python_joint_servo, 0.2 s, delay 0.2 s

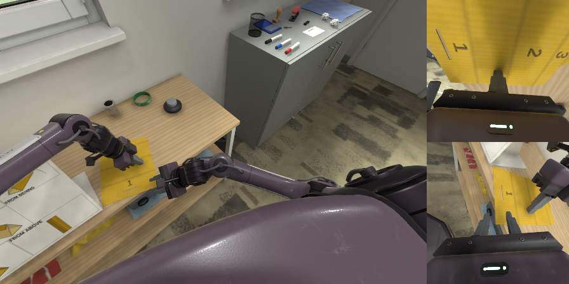R joints 9 26 -46 106 -34 -31 -8, 407 83 30, 32 71 -63, 89 0 46, 36. L joints 68 35 -87 77 -64 -3 37, 535 124 16, 3 -29 -96, 100 0 3, 0. Torso joints 711. Base. Camera 121 -26 649, 51 -21 -83, -37 -93 0
right.servo_j([0.162, 0.458, -0.811, 1.852, -0.596, -0.535, -0.136])
right.gripper.move(0.036)
left.servo_j([1.192, 0.619, -1.515, 1.341, -1.121, -0.046, 0.644])
left.gripper.move(0.000)
torso.move(0.711)
base.move(0.000, 0.000, 0.000)

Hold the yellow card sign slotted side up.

right.servo_j([0.145, 0.462, -0.835, 1.831, -0.513, -0.509, -0.223])
left.servo_j([1.188, 0.613, -1.518, 1.327, -1.113, -0.045, 0.636])
